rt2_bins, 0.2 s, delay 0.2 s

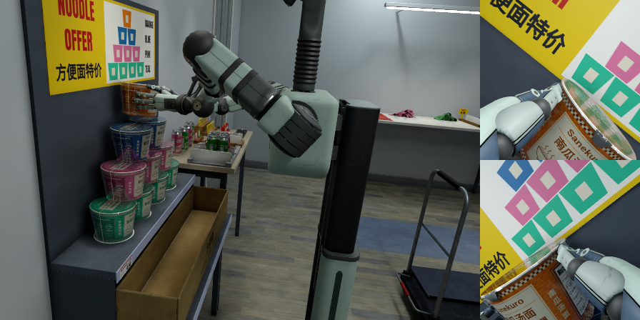R 540 -206 596, 15 99 5, 98 -15 9, 25, tips 50 78 71, 28 113 88, 5 119 96, -17 105 96. L 531 -139 614, 55 -83 -3, -83 -55 4, 25, tips 50 -79 71, 27 -112 90, 5 -121 94, -18 -111 92. Base. Camera 103 1017 773, 11 -95 -29, -99 -14 7

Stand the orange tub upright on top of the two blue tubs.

0 126 128 117 128 128 128 223 128 128 128 128 128 128 128 128 128 128 128 128 126 128 117 128 128 128 187 128 128 128 128 128 128 128 128 128 128 128 128 128 128 128
